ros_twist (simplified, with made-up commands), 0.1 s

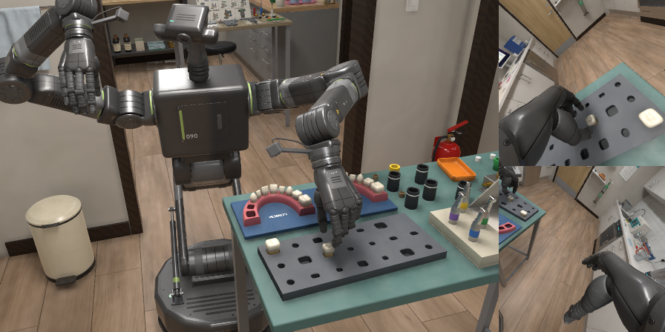R 378 -256 286, 0 0 -100, 100 0 0, 96, tips 15 -12 123, 21 106 124, 4 106 125, -13 107 122, -28 104 102. L 706 215 69, 0 0 -100, -99 -15 0, 23, tips 15 -20 125, 15 -73 125, 6 -44 74, -10 -40 66, -21 -39 59. Base. Camera 1396 -35 617, -87 12 -47, 15 99 -4

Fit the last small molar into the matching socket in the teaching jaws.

right_twist: {linear: {x: 0.000, y: 0.000, z: 0.000}, angular: {x: 0.00, y: 0.00, z: 0.00}}
right_gripper: {position: 0.096}
right_thumb: {thumb_x: 0.000, thumb_y: 0.000, thumb_z: 0.000}
right_index: {index_x: 0.000, index_y: 0.000, index_z: 0.000}
right_middle: {middle_x: 0.000, middle_y: 0.000, middle_z: 0.000}
right_ring: {ring_x: 0.000, ring_y: 0.000, ring_z: 0.000}
right_little: {little_x: 0.000, little_y: 0.000, little_z: 0.000}
left_twist: {linear: {x: 0.000, y: 0.000, z: 0.000}, angular: {x: 0.00, y: 0.00, z: 0.00}}
left_gripper: {position: 0.023}
left_thumb: {thumb_x: 0.000, thumb_y: 0.000, thumb_z: 0.000}
left_index: {index_x: 0.000, index_y: 0.000, index_z: 0.000}
left_middle: {middle_x: 0.000, middle_y: 0.000, middle_z: 0.000}
left_ring: {ring_x: 0.000, ring_y: 0.000, ring_z: 0.000}
left_little: {little_x: 0.000, little_y: 0.000, little_z: 0.000}
cmd_vel: {linear: {x: 0.000, y: 0.000}, angular: {z: 0.00}}
